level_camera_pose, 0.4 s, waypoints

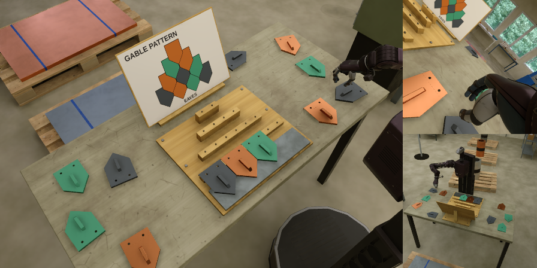R 528 951 928, -1 100 1, -74 -1 68, 24, tips 12 21 104, 20 58 105, 6 58 105, -8 34 56, -18 33 50. Base. Camera 1055, -2 81 58, 100 2 0
R632738482499600501426499568024t500500500i500500500m500500500r500500500l500500500 B500500500

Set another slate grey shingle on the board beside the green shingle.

R647745490500600500447500585024
